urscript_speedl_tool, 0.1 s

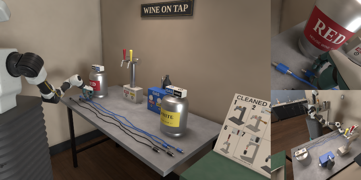R -402 598 1584, -4 99 15, 74 -8 67, 18, tips 15 32 123, 24 65 125, 6 65 125, -10 40 65, -21 39 59. Base. Camera 1363, 0 32 95, 100 -1 0

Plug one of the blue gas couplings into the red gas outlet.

speedl(in_tool([0.000, 0.000, 0.000, 0.00, 0.00, 0.00]), a=5)
rq_move(191)
set_thumb([0.000, 0.000, 0.000])
set_index([0.000, 0.000, 0.000])
set_middle([0.000, 0.000, 0.000])
set_ring([0.000, 0.000, 0.000])
set_little([0.000, 0.000, 0.000])
set_base([0.000, 0.000, 0.00])
